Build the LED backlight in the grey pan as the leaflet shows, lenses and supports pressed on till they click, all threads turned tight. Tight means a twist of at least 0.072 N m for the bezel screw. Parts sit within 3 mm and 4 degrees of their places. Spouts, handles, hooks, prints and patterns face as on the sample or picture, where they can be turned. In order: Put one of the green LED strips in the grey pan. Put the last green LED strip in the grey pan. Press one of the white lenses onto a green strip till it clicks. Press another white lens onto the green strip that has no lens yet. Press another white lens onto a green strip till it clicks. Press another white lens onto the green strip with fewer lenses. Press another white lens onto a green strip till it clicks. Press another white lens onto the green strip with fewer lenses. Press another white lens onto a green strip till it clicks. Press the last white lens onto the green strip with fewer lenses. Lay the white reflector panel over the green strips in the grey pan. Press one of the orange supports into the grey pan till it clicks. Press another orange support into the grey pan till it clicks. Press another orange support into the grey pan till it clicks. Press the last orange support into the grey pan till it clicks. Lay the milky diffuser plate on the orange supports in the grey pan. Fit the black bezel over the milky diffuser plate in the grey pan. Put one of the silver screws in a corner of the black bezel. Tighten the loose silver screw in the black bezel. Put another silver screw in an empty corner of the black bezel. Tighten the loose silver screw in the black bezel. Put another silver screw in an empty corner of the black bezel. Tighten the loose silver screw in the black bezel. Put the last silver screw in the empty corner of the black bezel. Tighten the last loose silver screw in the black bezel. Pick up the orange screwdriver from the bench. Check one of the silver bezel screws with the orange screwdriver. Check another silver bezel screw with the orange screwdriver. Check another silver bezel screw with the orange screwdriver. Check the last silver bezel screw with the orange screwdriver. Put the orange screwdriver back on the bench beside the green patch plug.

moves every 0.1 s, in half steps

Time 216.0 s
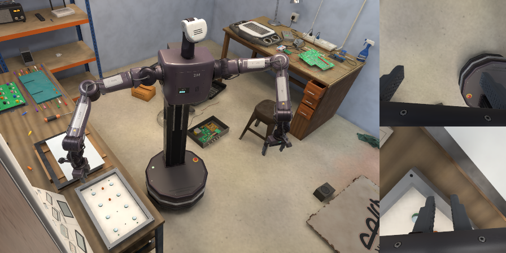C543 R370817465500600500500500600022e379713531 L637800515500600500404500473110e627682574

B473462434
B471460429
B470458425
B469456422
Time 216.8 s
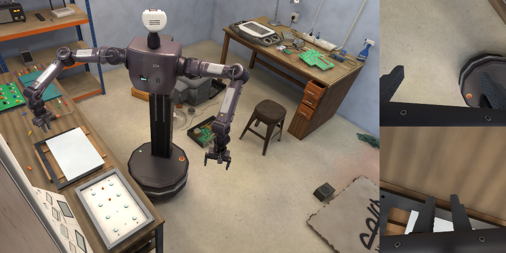C543 R287817558501600500545500589022e325713613 L548799483500600500402500519110e566682540

B470458425
B472459429
B474462434
B476465439
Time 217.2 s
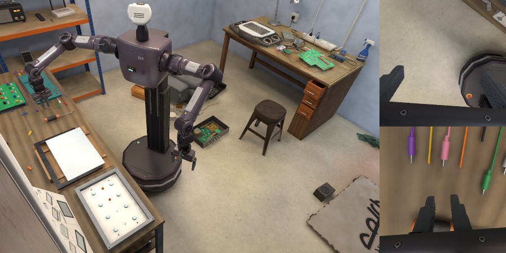C543 R265817613501600500563500577022e314713658 L503799483500600500408500540110e532682534

B478469445
B482473452
B485477460
B488482468
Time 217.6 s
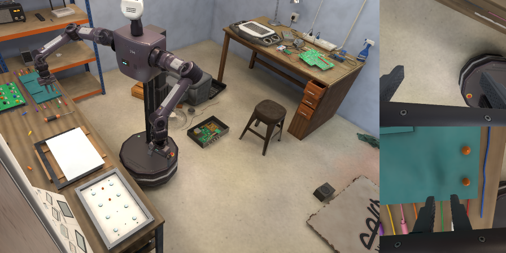C543 R257817654500600499574500567022e312713690 L473799489500600500416500554110e509682535

B492487477
B495492486
hold
hold
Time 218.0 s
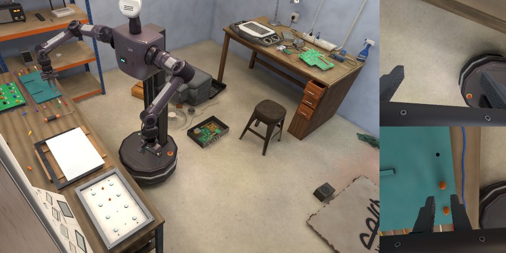C543 R256817667500600499577500563022e313713701 L463799492500600500418500558110e502682536

hold
hold
hold
hold
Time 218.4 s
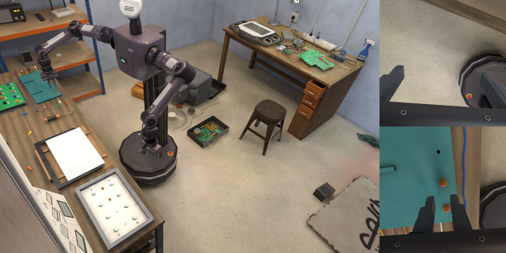C543 R256817666500600500577500563022e313713700 L464799491500600500418500558110e502682536

R499500507
R494500513500498500500
R493502516
R494502513501498502500
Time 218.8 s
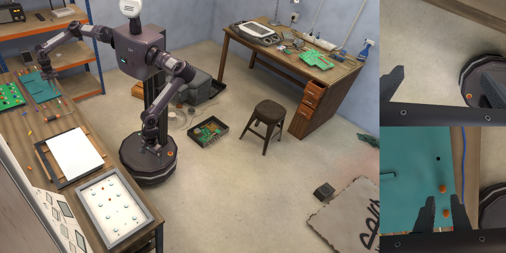C543 R255817668500600500577500564022e312714700 L464799491500600500418500558110e502682536

R499500509
hold
hold
hold
